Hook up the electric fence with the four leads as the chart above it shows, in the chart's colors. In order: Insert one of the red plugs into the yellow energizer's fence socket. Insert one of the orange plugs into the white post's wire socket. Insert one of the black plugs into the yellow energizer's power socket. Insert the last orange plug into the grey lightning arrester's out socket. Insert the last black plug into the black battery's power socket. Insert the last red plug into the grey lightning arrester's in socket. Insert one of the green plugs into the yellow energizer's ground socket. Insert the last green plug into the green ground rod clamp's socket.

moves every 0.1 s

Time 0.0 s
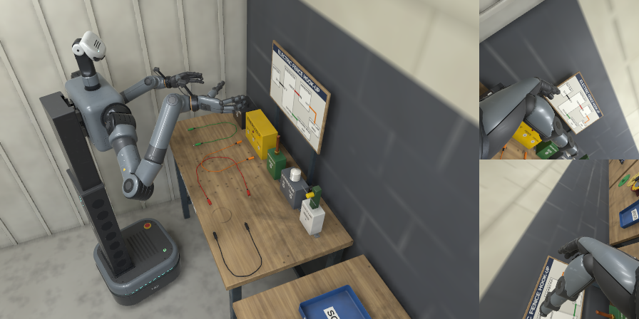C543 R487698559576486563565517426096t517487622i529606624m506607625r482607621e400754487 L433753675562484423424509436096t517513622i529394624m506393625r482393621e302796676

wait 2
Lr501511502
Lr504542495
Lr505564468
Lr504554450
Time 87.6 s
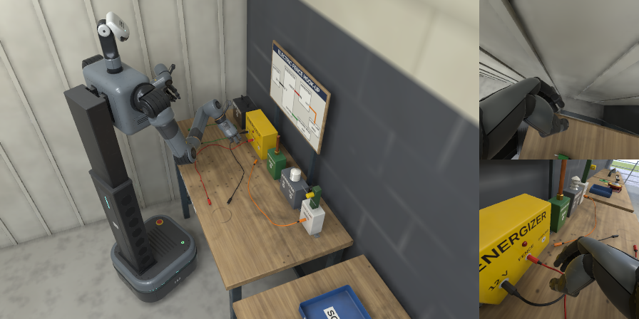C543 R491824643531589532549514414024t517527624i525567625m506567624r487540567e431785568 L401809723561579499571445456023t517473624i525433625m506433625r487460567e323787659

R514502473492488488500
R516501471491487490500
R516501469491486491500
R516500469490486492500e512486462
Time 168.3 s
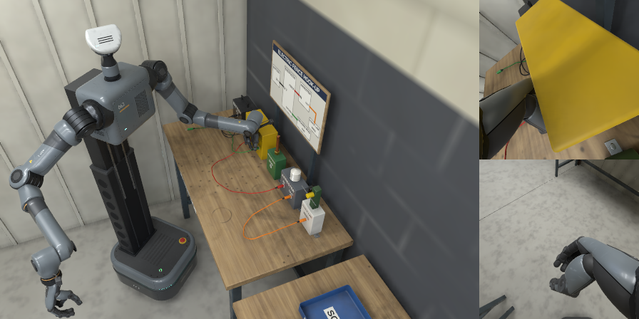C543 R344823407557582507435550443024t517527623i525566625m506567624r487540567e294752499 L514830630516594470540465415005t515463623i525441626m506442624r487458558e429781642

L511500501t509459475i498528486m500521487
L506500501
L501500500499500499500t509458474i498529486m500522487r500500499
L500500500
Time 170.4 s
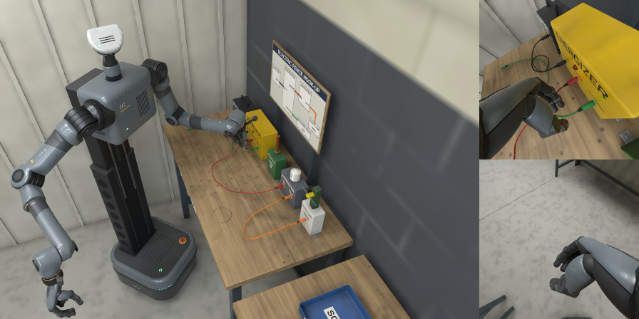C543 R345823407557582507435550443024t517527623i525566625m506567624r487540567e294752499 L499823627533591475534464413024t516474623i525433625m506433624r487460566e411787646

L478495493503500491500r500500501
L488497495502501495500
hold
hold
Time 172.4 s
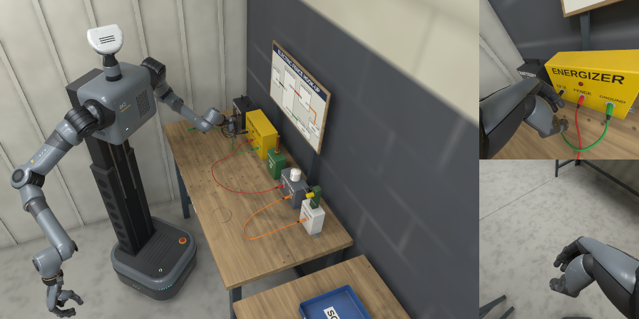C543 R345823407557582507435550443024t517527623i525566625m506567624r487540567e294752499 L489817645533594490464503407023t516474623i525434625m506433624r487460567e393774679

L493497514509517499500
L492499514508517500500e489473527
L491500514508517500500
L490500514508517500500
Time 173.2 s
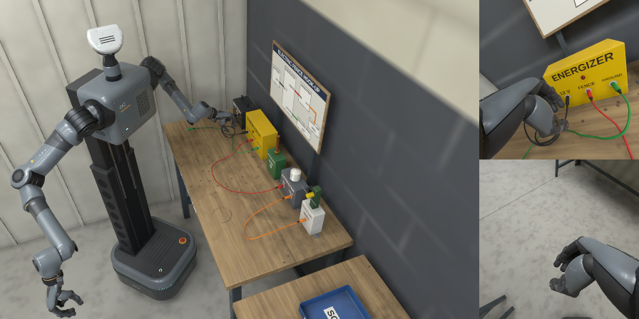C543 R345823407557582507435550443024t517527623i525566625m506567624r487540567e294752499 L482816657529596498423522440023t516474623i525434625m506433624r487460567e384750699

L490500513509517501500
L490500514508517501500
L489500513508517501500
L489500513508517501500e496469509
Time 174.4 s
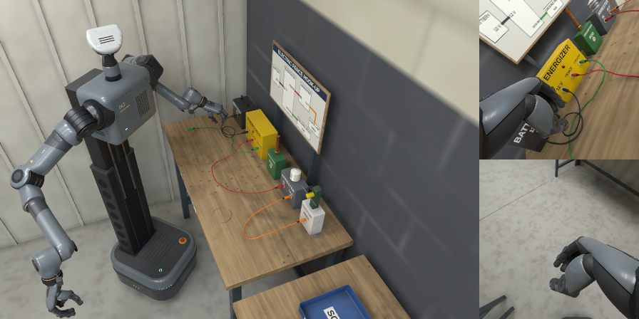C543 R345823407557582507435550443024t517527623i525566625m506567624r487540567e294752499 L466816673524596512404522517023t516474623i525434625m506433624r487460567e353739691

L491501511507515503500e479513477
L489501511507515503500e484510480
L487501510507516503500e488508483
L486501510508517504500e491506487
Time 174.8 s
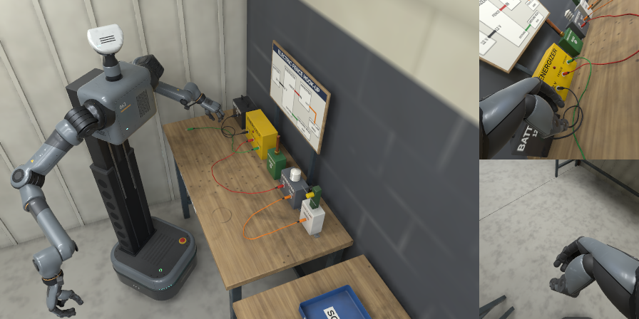C543 R345823407557582507435550443024t517527623i525566625m506567624r487540567e294752499 L461816678523596516410515541023t516474623i525434625m506433624r487460567e346744683

L485503510508518505500e494504491
L484505510507518505500e496501495
L483508511507518505500e498500498
L482510511507518506500e500500500
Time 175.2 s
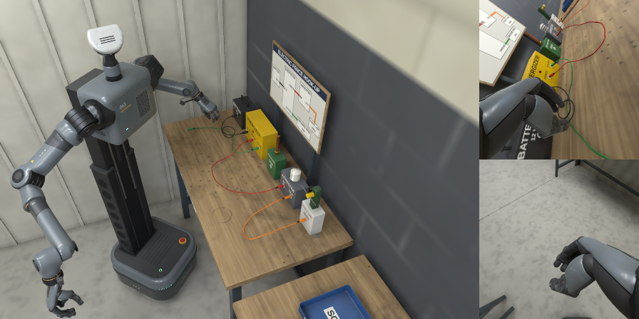C543 R345823407557582507435550443024t517527623i525566625m506567624r487540567e294753499 L454819683522595521423504564023t516474623i525434625m506433624r487460567e344744680

L481511510507517506500e501500501
L481511510507517506500e502499502
L481511510506517506500e502499503
L482511510506517506500e503499504
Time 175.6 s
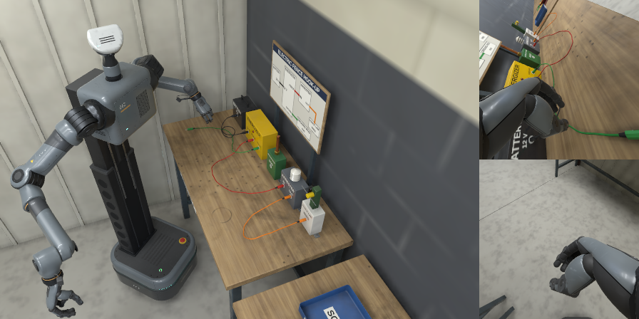C543 R345823407557582507435550443024t517527623i525566625m506567624r487540567e294752499 L446824687520595525442491581023t516474623i525434625m506433624r487460567e344744680

L482511510507517507500e503500503
L482511510507517507500e502504499
L482511510507517506500e501509494
L482511509506516506500e500511492
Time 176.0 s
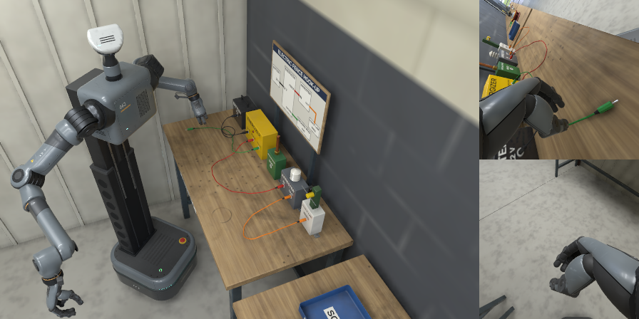C543 R345823407557582507435550443024t517527623i525566625m506567624r487540567e294752499 L438828691518594530466478591023t516474623i525434625m506433624r487460567e345746680

L485508507505513505500e500509494
L491505505504509503500e500505497
L496502503e500502499
L499501501e501500500
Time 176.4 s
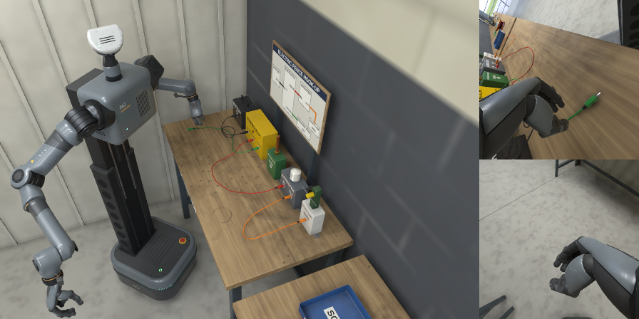C543 R345823407557582507435550443024t517527623i525566625m506567624r487540567e294753499 L435830693518593532477472593023t516474623i525434625m506433624r487460567e345748678

Le501500500
L500500500
L499501500499500501500
L494503501496499503500e502507496
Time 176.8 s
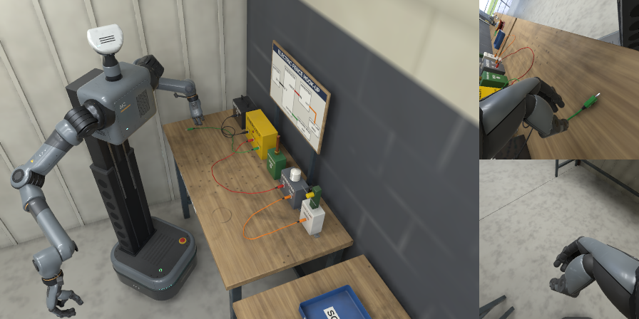C543 R345823407557582507435550443024t517527623i525566625m506567624r487540567e294752499 L434831693517594531478473594023t516474623i525434625m506433624r487460567e345748678

L489505501492499505500e503514492
L485508500489499507500e505516492
L484509501488499508500e508516493
L485511501488498508500e511517494
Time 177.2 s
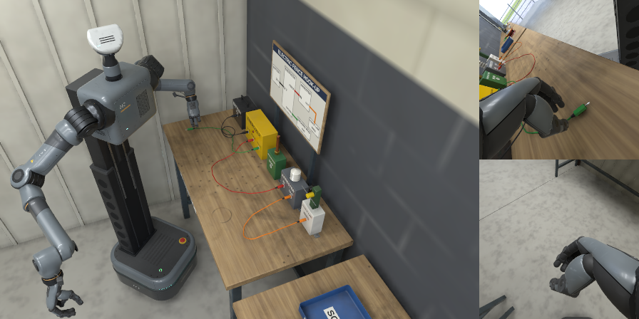C543 R345823407557582507435550443024t517527623i525566625m506567624r487540567e294752499 L427834693507599516478486597023t516474623i525434625m506433624r487460567e347754675

L487515501489498508500e513518496
L490518500490499507500e515515501
L494518500491499506500
L497514501
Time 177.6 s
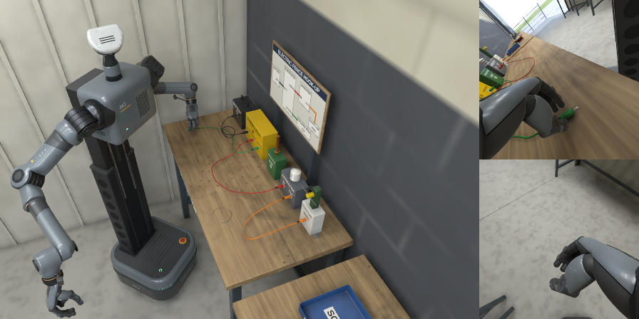C543 R345823407557582507435550443024t517527623i525566625m506567624r487540567e294752499 L423842693497600501477498597023t516474623i525434625m506433624r487460567e352761674

L499510501
L499506500500500501500
L500503499
L500502500500500500500
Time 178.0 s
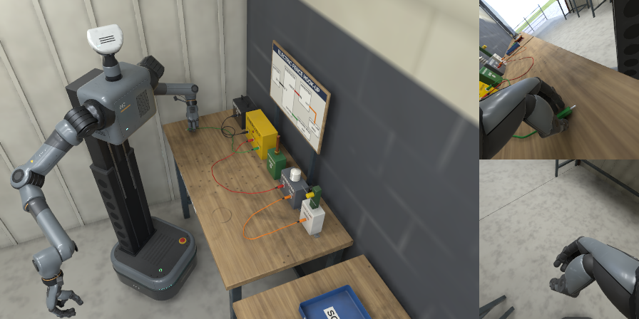C543 R345823407557582507435550443024t517527623i525566625m506567624r487540567e294752499 L423844692496600501477498597022t516474623i525435624m506434624r487460567e354761675

Lm500499501
hold
Li500498500
Lt501497500i500502500m500502501
L500503500500500500500t501495500i500504500m500504500
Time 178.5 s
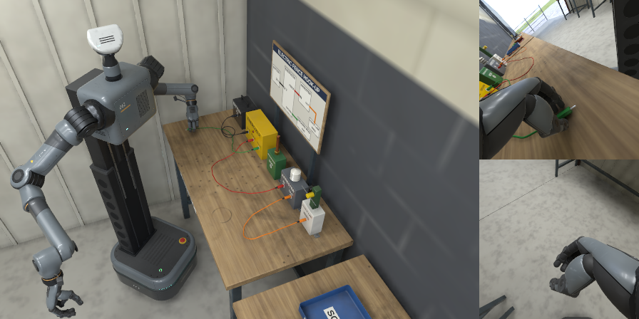C543 R345823407557582507435550443024t517527623i525566625m506567624r487540567e294752499 L423844692497600500477499597021t517472623i525435624m506435624r487460567e354762675

L500503501499500500500
Lt500496500i500504500m500504500
Lt500496500i500505500m500504500
Lt500496500
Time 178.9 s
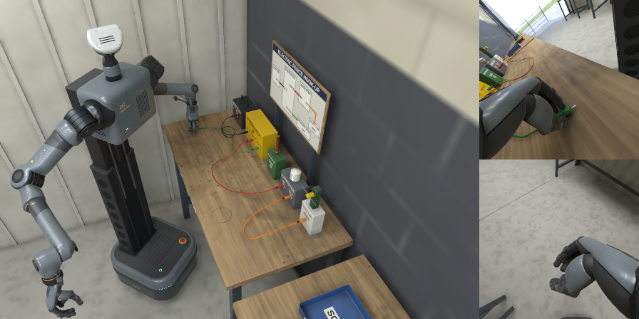C543 R345823407557582507435550443024t517527623i525566625m506567624r487540567e294752499 L423844693497600500477500597012t517468624i525439625m506440624r487460567e354762675

Lt500496500i500505500m500504501
Lt500499500i499506500m500499501
Lt501491498i500504499m500503499
Lt503475490i499511495m500509495r500500498
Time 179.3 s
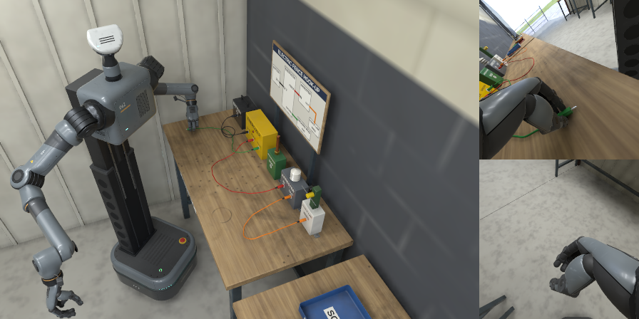C543 R345823407557582507435550443024t517527623i525566625m506567624r487540567e294752499 L423844692497600500477500597009t517468624i524442625m506441624r487460567e354762675

Lt505462481i499517491m500516491r500500497
Lt506461479i498520490m500518490
Li498522490r500500497
Lt506464481m500518490r500500497
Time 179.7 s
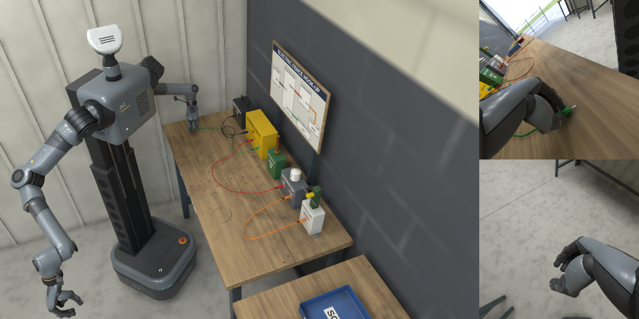C543 R345823407557582507435550443024t517527623i525566625m506567624r487540567e294752499 L423844692497600499477500597005t517464623i525441624m506442624r487460563e355762675

hold
Lr500500497
hold
L500500500
L501491499500499501500r500499498
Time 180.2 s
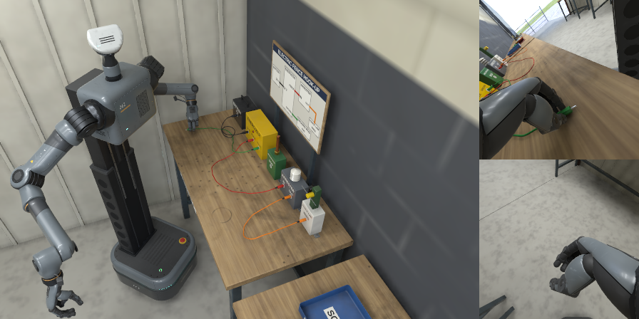C543 R345823407557582507435550443024t517527623i525566625m506567624r487540567e294752499 L423844692497600499477500597005t516464623i525441625m506442624r487460560e354762675

L504483496500497503500t505467483i498520491m500517491r500499498
L510485490499492508500t504473488i499516493m500514493r500499498
L515492484498488512500t504474489m500513494r500499498
L518497482498487513500
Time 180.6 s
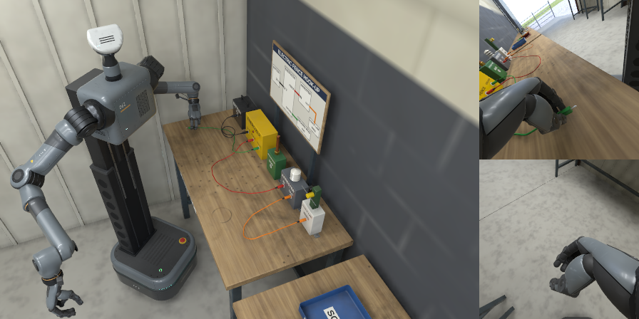C543 R345823407557582507435550443024t517527623i525566625m506567624r487540567e294752499 L426838688486599497467498594006t516464623i525441624m506442624r487459557e355762676

L519498482499487514500i499516494r500499499
L518498482499487514500
L517497481499487513500
L517497481499486513500
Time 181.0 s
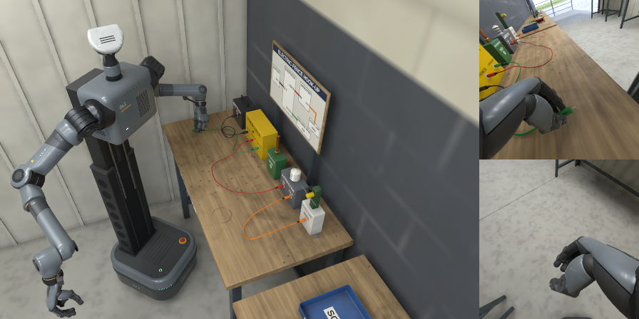C543 R345823407556582507435550443024t517527623i525566625m506567624r487540567e294752499 L433837680467594491450491586006t516465623i525442625m506442624r486458556e361765677

L517497481500486513500
R500500500 L518496481500486513500
L518496481501486513500
L518496481501487513500
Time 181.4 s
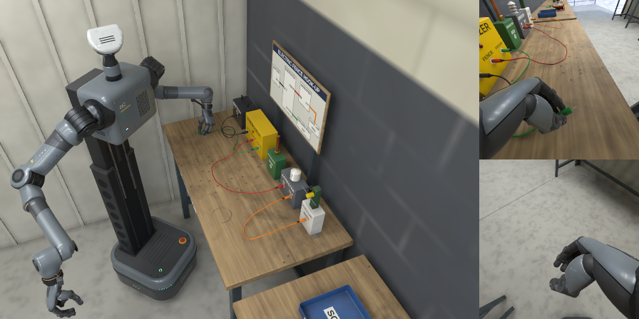C543 R345823407557582507435550443024t517527623i525566625m506567624r487540567e294752499 L440835672452586483436479574006t516465623i525442625m506442624r486458556e368769677

L518495481501486513500
L517495481502486513500
L517496481502486512500
L518495481503486512500e515510493
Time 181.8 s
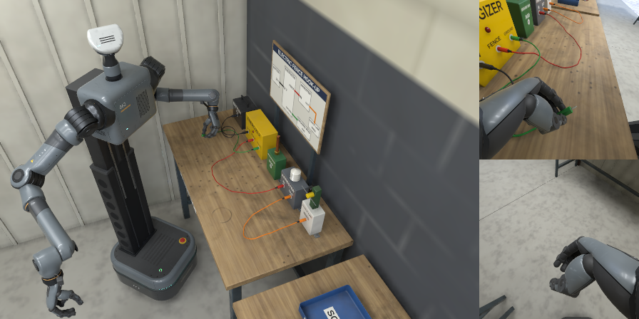C543 R345823407557582507435550443024t517527623i525566625m506567624r487540567e294752499 L447833663441576473428464560006t516465623i525442625m506442624r486458556e374772676

L518495481503486512500
L517495480503485512500
L517495480503485512500t506472488i499517493m500514493r500499500
L517495480503485511500
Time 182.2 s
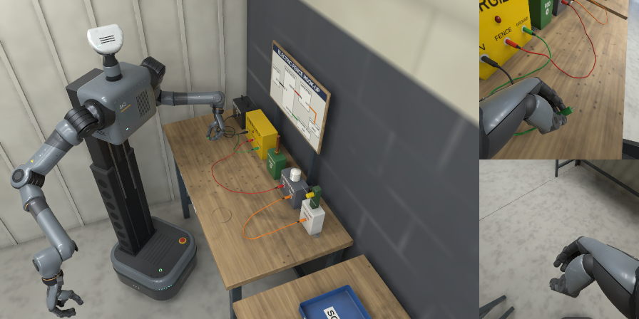C543 R345823407557582507435550443024t517527623i525566625m506567624r487540567e294752499 L455830654434566463425448542006t516465623i525442625m506442624r486458556e381776673

L517495481504485511500t506468484i498519491m500516491
L517495481504485511500t506464481i498521490m500517490
L517496480505485510500t505468485i498519492m500515492
L517496480505485510500t506465482i498520491m500517491
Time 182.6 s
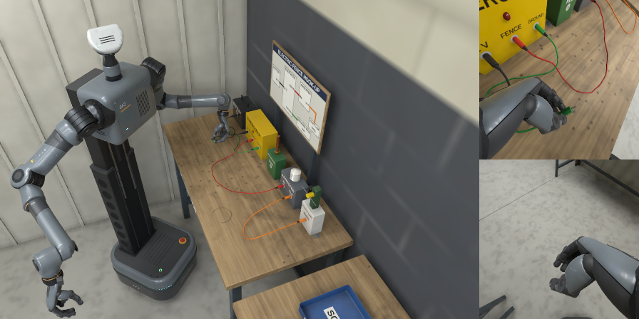C543 R345823407557582507435550443024t517527623i525566625m506567624r487540567e294752499 L462828645434557452428434521006t517465623i524442625m506443624r486457556e387779670

L516495480505484510500t505468485i498519492m500515492
L516495480505484509500t506465482i498521491m500517491
L517496480505484509500t506463480i498522490m500518490
L516496480505484509500
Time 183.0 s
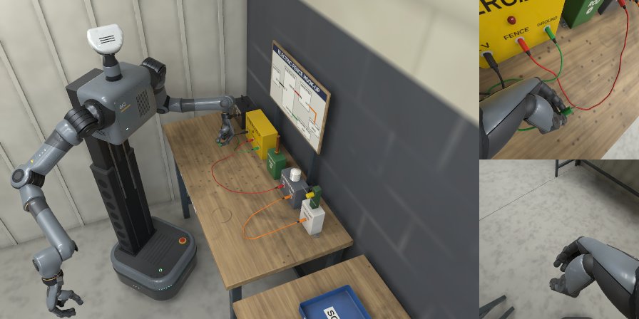C543 R345823407557582507435550443024t517527623i525566625m506567624r487540567e294752499 L469826636438552441436423499005t517465623i524442625m506443624r486457556e392782665

L516497480505484508500
L516497480505483507500
L516497480506483507500
L516497480506483507500
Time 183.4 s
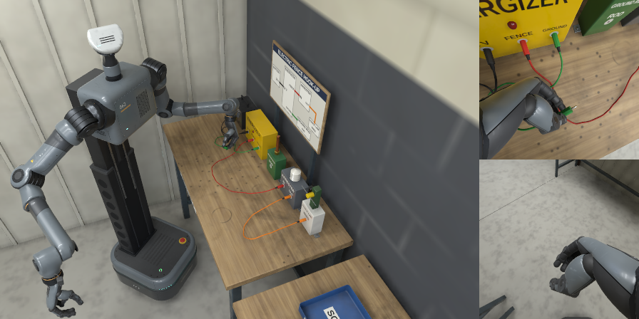C543 R345823407557582507435550443024t517527623i525566625m506567624r487540567e294752499 L477824627449550431448417478005t517464623i524442625m506443624r486457556e397785659

L516498479505483506500
L516498479505483505500
L515499479505483505500t506467483i498520490m500516491e510501495
L515500480505482505500t505473488i499517492m500513493e510501496
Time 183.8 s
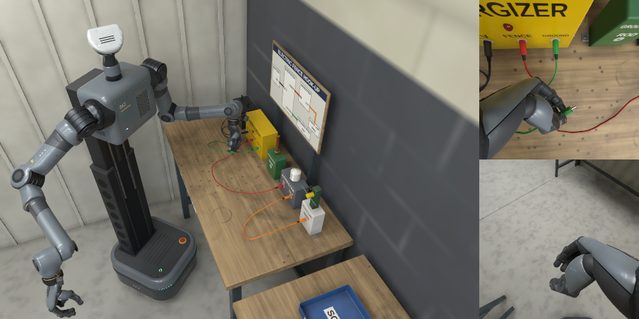C543 R345823407556582507435550443024t517527623i525566625m506567624r487540567e294752499 L484824617463552423463416461005t517464623i524442625m506443624r486457556e401786654

L516500480505482504500t505474489i499516493m500512494e510502491
L515501479505482504500t505470486i499518492m500514492e510501494
L515502479505482503500t504474489i499516493m500512494e509500494
L515503480504481503500e508500492
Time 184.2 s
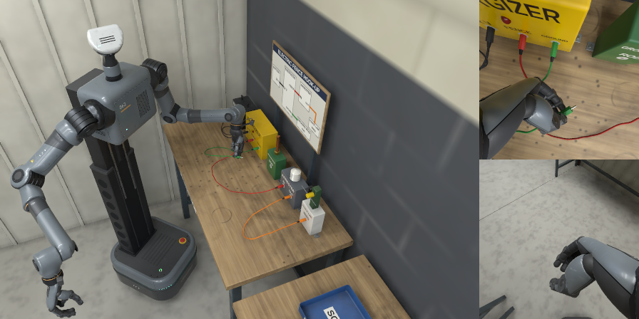C543 R345823407557582507435550443024t517527623i525566625m506567624r487540567e294752499 L491824608481556420481418447006t517465623i525442625m506443624r486457556e406787651

L515503479504481502500e509500494
L514504480504481502500e509501492
L514505480503481501500e509500492
L515506479502481500500e509500492
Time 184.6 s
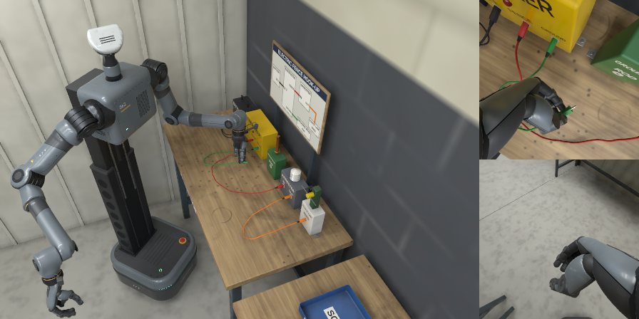C543 R345823407557582507435550443024t517527623i525566625m506567624r487540567e294752499 L498826599502560420500420440006t517465623i525442624m506443624r486457556e410787647

L515507479503481500500e509500489
L514508479502481500500e510500491
L513508480502482500500e509499491
L510507485501486500500e506500489
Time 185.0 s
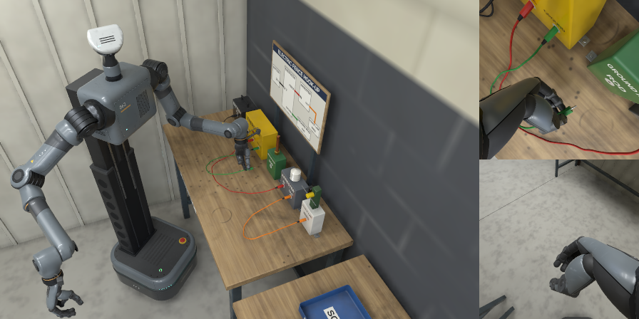C543 R345823407557582507435550443024t517527623i525566625m506567624r487540567e294752499 L505829590523563426517422439006t517465623i525442624m506443624r486457556e414787643

L507504489501490499500e503500489
L503502494
hold
hold
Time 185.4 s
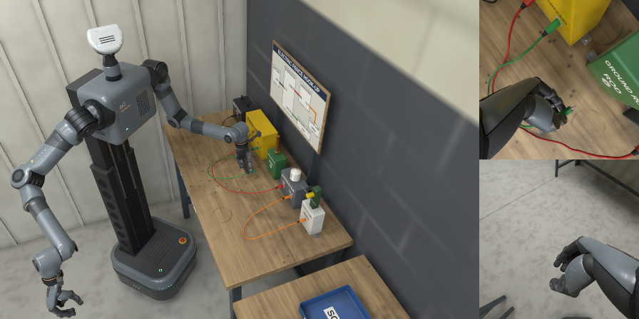C543 R345823407557582507435550443024t517527623i525566625m506567624r487540567e294752499 L507831587530564429522423440006t517465623i525442624m506443624r486457556e415787640

L501500502
L509500505499499501500
L517501508499498501500
L524501511499497502500
